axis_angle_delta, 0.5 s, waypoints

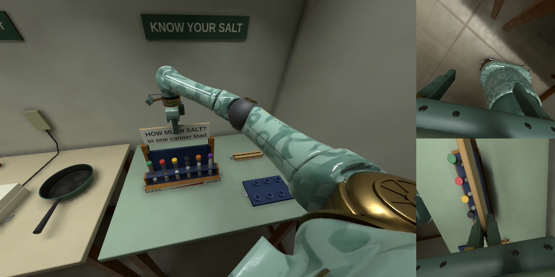R 612 -253 1082, 0 0 -100, 89 -46 0, 8. L 278 239 761, 0 0 -100, 0 -100 0, 110. Base. Head -38 37. Camera 125 -53 1418, 63 -49 -60, -61 -79 0

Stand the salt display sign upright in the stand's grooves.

right position: 0.0 0.0 -3.8; gripper: 0.0
left position: 0.0 0.0 0.0
base: 0.0 0.0 0.0
head: 0.1 0.1
